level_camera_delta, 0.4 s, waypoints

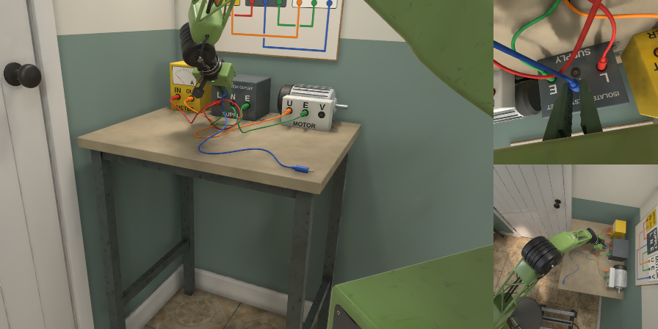R -53 251 1265, 30 67 68, -92 0 40, 12. Base. Camera 336, 1 35 94, 100 -3 0

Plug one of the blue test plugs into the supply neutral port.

R503529505501501500488 B500500500
